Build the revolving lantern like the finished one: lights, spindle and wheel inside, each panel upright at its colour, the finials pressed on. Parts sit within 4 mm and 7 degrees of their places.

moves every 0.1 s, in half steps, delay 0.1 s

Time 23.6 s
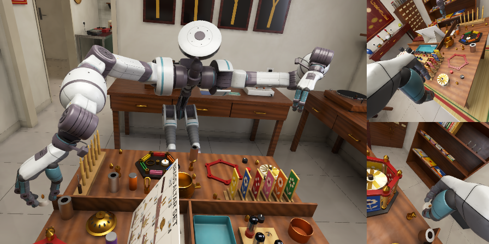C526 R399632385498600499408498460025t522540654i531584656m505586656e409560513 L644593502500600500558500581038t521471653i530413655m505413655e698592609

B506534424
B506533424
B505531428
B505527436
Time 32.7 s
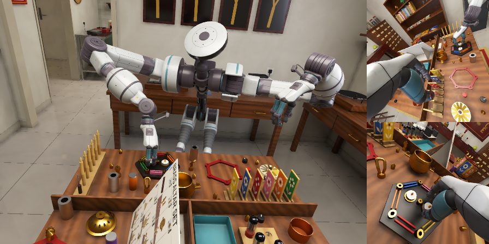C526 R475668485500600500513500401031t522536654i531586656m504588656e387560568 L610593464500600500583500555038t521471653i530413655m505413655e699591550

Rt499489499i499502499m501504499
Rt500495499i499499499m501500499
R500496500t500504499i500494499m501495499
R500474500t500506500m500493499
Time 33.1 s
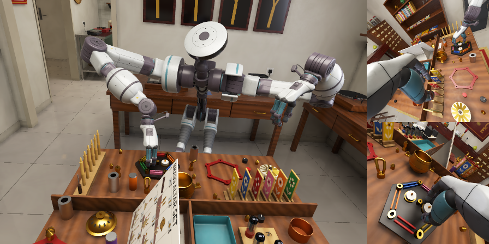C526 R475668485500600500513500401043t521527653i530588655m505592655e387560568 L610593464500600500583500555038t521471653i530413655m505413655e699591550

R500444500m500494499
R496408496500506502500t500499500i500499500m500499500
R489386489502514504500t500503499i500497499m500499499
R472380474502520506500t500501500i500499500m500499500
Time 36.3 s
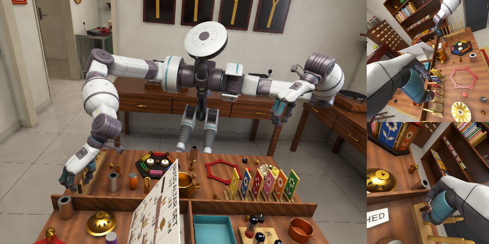C526 R413662426484598514432499427030t521533653i530583654m506584655e403571541 L610593464500600500583500555038t521471653i530413655m505413655e699591550

hold
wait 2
Rt500503500i500497500m500497500
Ri501497500m500495498
Rt500504500m500495498
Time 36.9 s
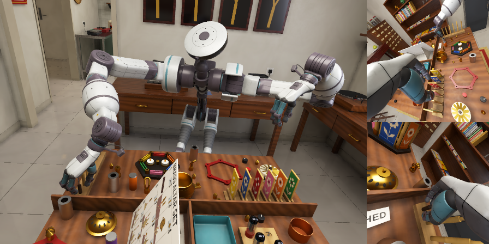C526 R413663426484598514432499427028t521534653i530582654m506582655e403572541 L610593464500600500583500555038t521471653i530413655m505413655e699591550

Rt500504500i500497500m500495498
Rt500504500i500497500m500496499
Rt500505500i500497500m500496499
Rt500505500i500496499m500496499
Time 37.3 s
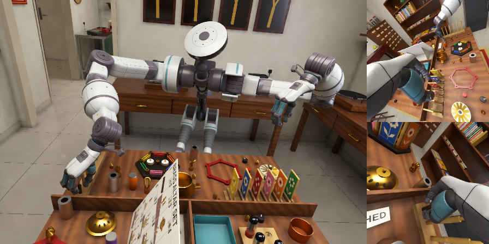C526 R413663426484598514432499427018t522539653i531578654m506576653e403572541 L610593464500600500583500555038t521471653i530413655m505413655e699591550

Rt501505500i500496499m500496499
Rt501505499i500496499m500496499
Rt501506499i500497499m500496499
Rt501506499i500497499m500496499
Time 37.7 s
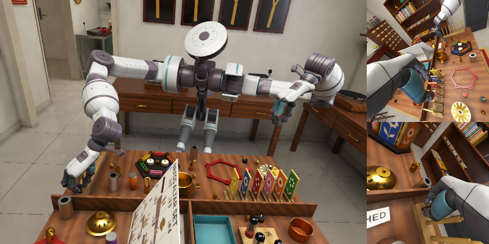C526 R413663426484598514432499427008t522544653i531574653m506572652e403572541 L610593464500600500583500555038t521471653i530413655m505413655e699591550

Rt500505499i500497499
R500498500t499505499m501496499
R500482500t498505499i499497500
R500462500m501495498e495492508
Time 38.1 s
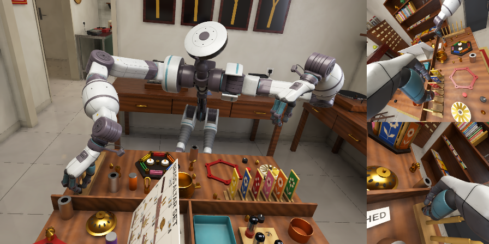C526 R413663426484598514432499427004t523546653i531571652m506571652e403571541 L610593464500600500583500555038t521471653i530413655m505413655e699591550

R502434502500496500500i500497500e493476516
R506414506500490498500t498505499i500496499e490464525
R517390513500484498500e488448535
R530382526502480498500e483448545
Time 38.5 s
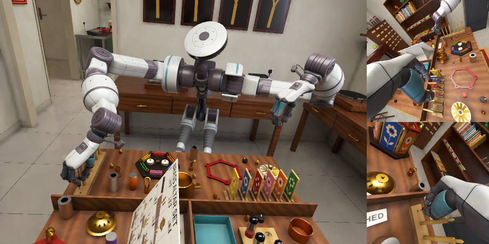C526 R414648426484598513435499424003t523546653i530567652m506570652e401564546 L610593464500600500583500555038t521471653i530413655m505413655e699591550

R549388541502474498500e479450551
R566400552500472498500e476456558
R582422565500470498500
R591444574502468496500
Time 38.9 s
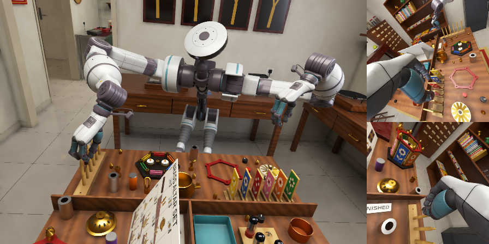C526 R424627435483598509450499414002t523546654i530567652m506570652e396555557 L610593464500600500583500555038t521471653i530413655m505413655e699592550

R600462580502464496500
R602476583502464496500e477488548
R604490585502464496500e479498540
R604500585504464496500e480502533
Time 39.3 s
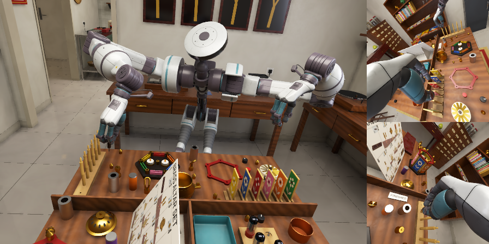C526 R444619452482598505473500404002t523546654i530567652m506570652e391552567 L610593464500600500583500555038t521471653i530413655m505413655e699591550

R604510583504464496500
R606516583502464496500
R604530581502466494500
R598544580502468496500e490516503
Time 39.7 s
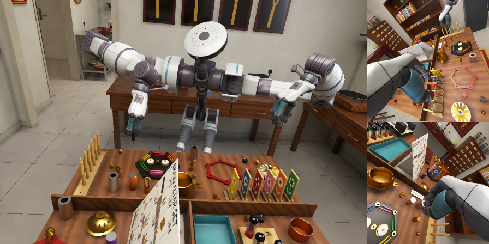C526 R465621469483598501498500400002t523546654i530567652m506570652e389552571 L610593464500600500583500555038t521471653i530413655m505413655e699591550

R587568572502470496500
R576588561502472496500
R555598542504478496500
R534596526504482496500e494546476
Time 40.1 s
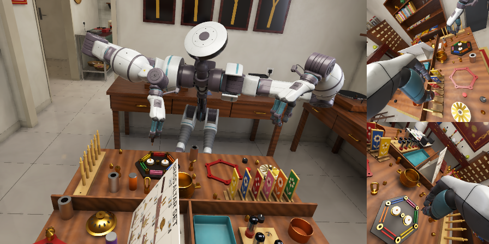C526 R481635483484599498518501402002t523546654i530567652m506570652e388557568 L610593464500600500583500555038t521471653i530413655m505413655e699591550

R515580513502488496500e491546485
R504560506e493536488
R500530502
R502510500
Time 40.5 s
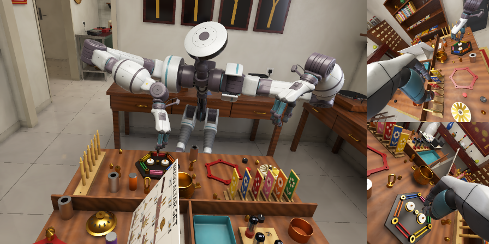C526 R484650485486599498525501403002t523546654i530567652m506570652e387564565 L610593464500600500583500555038t521471653i530413655m505413655e699591550

hold
R500500500
hold
hold
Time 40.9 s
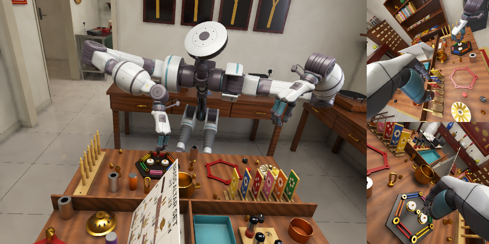C526 R484650485486599498525501403002t523546654i530567652m506570652e387564565 L610593464500600500583500555038t521471653i530413655m505413655e699591550

hold
hold
R500508498502500500500
R500516496504500500500
R500520496506500500500
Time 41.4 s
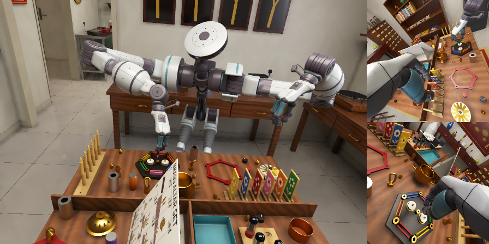C526 R484651485486599499525502403002t523546654i530567652m506570652e388564564 L610593464500600500583500555038t521471653i530413655m505413655e699591550

R500518496506500500500
hold
R498504498502500500500
hold
